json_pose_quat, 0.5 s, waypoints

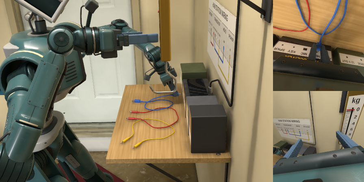R 417 -293 467, 93 37 -7, 37 -91 17, 110. L 509 258 58, 40 1 -92, -1 100 0, 14. Base. Camera 468 -1054 655, -10 91 -40, 99 8 -6
{"right": {"position": [0.417, -0.293, 0.467], "rotation": [0.072, -0.704, -0.197, -0.678], "gripper": 0.110}, "left": {"position": [0.509, 0.258, 0.058], "rotation": [0.204, -0.005, 0.979, 0.003], "gripper": 0.014}, "base": [0.000, 0.000, 0.000]}

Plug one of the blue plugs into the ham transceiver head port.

{"left": {"position": [0.515, 0.255, 0.054], "rotation": [0.195, -0.001, 0.981, 0.004], "gripper": 0.000}}
